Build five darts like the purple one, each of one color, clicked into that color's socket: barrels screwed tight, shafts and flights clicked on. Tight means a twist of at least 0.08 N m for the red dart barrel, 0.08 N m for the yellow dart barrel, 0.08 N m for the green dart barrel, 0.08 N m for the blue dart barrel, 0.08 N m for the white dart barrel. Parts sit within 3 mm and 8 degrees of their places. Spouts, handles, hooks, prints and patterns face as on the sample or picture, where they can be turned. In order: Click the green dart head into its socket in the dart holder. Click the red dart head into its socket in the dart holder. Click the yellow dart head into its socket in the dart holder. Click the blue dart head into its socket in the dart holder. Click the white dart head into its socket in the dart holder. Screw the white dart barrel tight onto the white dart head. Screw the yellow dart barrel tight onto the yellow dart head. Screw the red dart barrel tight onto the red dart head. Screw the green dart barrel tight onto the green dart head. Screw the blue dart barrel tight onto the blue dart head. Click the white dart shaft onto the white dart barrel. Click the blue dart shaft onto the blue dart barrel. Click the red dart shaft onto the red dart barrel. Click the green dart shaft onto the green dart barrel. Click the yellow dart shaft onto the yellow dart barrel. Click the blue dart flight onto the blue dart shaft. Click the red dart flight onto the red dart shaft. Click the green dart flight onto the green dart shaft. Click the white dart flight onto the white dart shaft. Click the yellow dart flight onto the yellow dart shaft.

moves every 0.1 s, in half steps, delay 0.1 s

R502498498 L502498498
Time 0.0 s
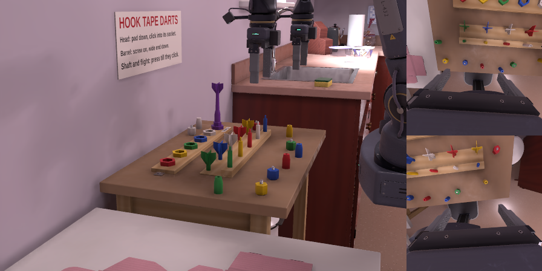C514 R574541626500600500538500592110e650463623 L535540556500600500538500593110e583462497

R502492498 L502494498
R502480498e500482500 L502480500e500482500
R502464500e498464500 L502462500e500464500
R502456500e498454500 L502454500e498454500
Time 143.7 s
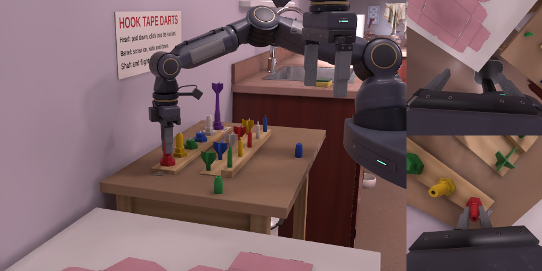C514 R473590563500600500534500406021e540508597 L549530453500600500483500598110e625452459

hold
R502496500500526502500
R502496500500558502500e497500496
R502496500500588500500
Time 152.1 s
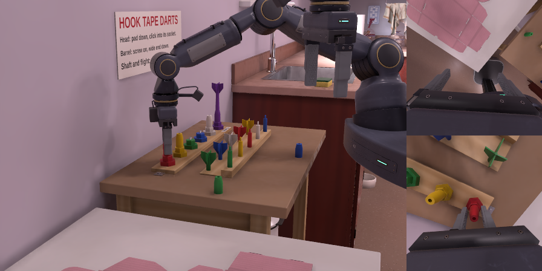C514 R473590563501600501521500402024e541501587 L549530453500600500483500598110e625452459

R502498500498472500500e488552573
R502496500498480502500e491544554
hold
hold
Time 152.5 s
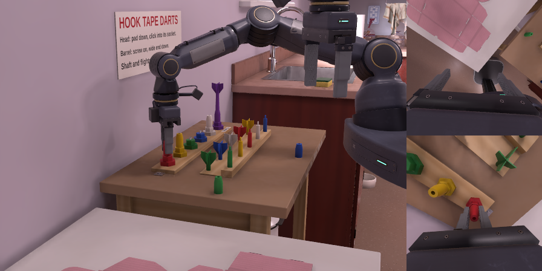C514 R473590563500600500534500406021e540508598 L549530453500600500483500598110e625452459

R500496500500500500500
hold
hold
R502496500500528500500
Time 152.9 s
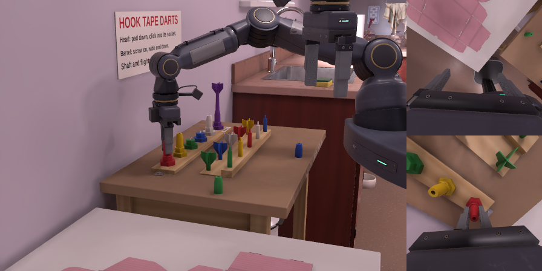C514 R473590563500600500534500406021e540508598 L549530453500600500483500599110e625452459

R502498500500558500500
R502498500500586502500
R500498500500608502500
R500498500500620500500
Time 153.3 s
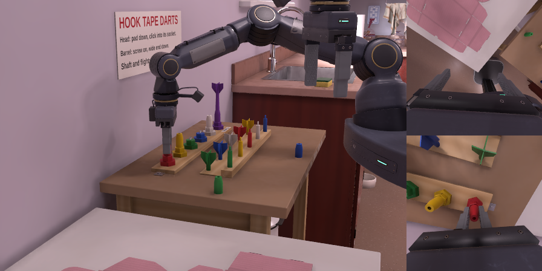C514 R473590563500600500475500403021e540506596 L549530453500600500483500598110e625452459

R500498500500620500500
R500498500500620502500e500494490
R500498502500620502500
R500498502500620502500
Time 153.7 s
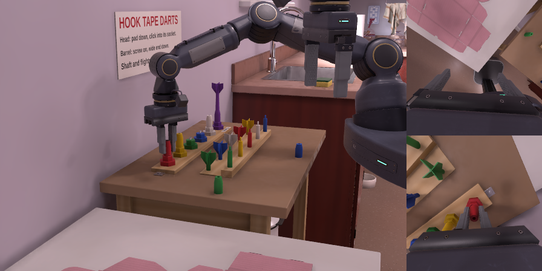C514 R473590563501600500414500448021e540505593 L549530453500600500483500598110e625452459

R500498502500620502500
R500498502502620500500
R502498502502622500500
R502498502502624502500
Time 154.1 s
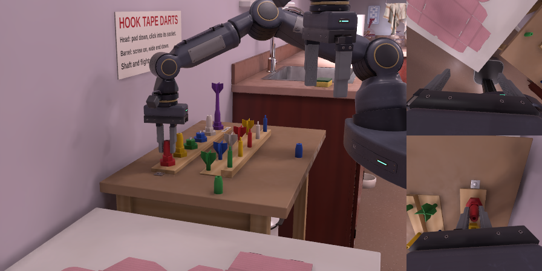C514 R473590563501600500410501543021e541502589 L549530453500600500483500598110e625452459

R502498502502624502500
R502498502500622500500
R502498502500622500500
R502498502502624500500
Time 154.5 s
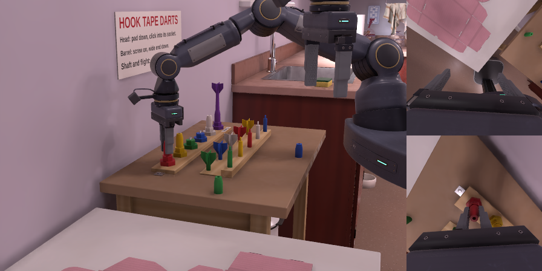C514 R473590563500600499467501595021e542500586 L549530453500600500483500598110e625452459

R502498502502620500500
R502498502500620500500e499500484
R502498502500622500500
R502498502500622500500
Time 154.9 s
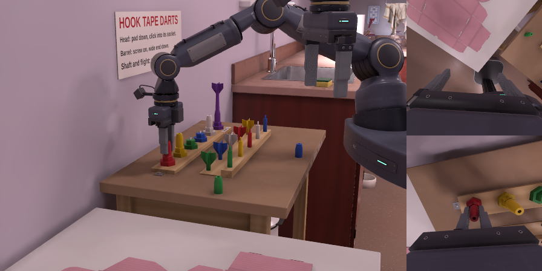C514 R473590563500600500563500578021e542499581 L549530453500600500483500598110e625452459

R502498502500620500500
R502498500500620500500
R502498500500622500500
R502498500500622500500
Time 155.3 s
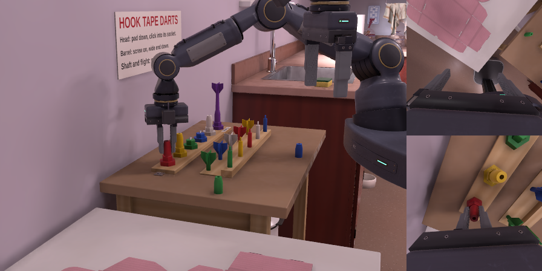C514 R473590563500600500599500512021e543498578 L549530453500600500483500598110e625452459

R502498500500620500500
R502498500500620500500
R502498500500616500500
R502498500500588500500
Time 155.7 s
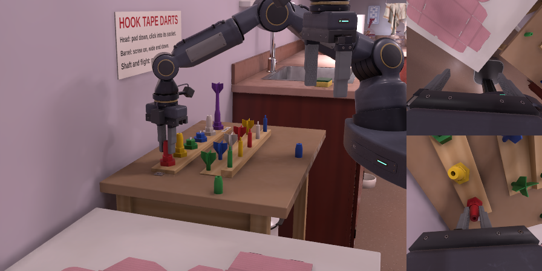C514 R473590563500600500572500431021e544498572 L549530453500600500483500598110e625452459

R502498500500560500500
R502498502500548500500
R502498502500544500500
R502498502500542500500
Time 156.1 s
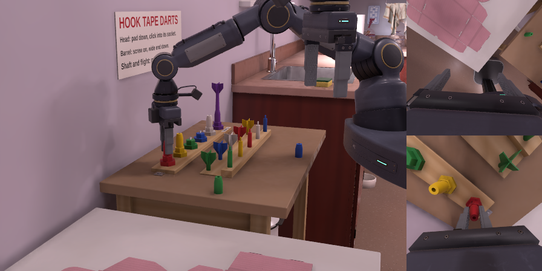C514 R473590563500600500536500407022e544499569 L549530453500600500483500598110e625452459

R502500502500542500500e506512461
R502500502500536500500e510522436
R502500502500530500500e510534427
R503500504502528500500e509544432
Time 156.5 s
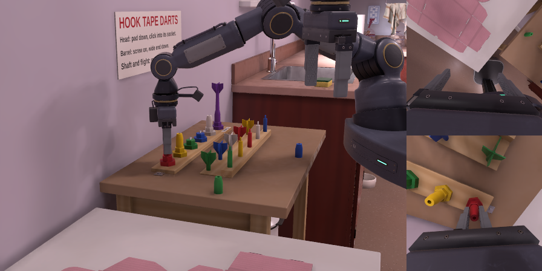C514 R473590563501600500510499400021e545500562 L549530453500600500483500598110e625452459

R503502504502528500500e509558432
R503500504502526502500e509570434
R500500502500518502500e507560454
hold
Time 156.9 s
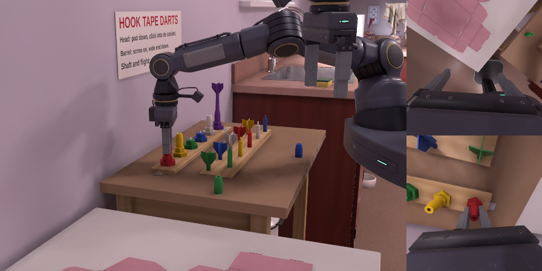C514 R473590563500600500491500400021e548514546 L549530453500600500483500598110e625452459

hold
hold
R500500502500502500516
hold
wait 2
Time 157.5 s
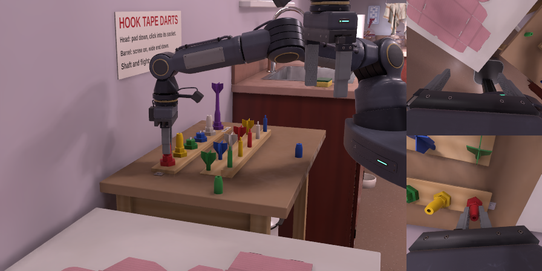C514 R473590563500600500490500400021e548514545 L549530453500600500483500598110e625452459

hold
hold
R504498501
R504496501500498500500
